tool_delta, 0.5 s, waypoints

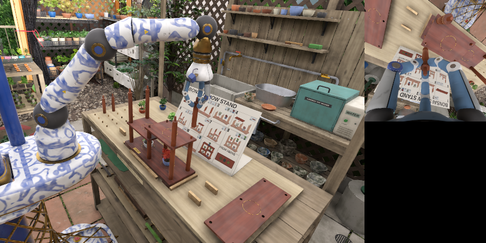R 75 298 727, 0 100 -1, -64 1 77, 13, tips 0 -14 145, 12 7 145, -13 8 145. Base. Camera 640, 4 46 89, 100 -8 0

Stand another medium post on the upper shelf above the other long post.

R500500505500500500487t500515492i482487488m519489487 B500500500
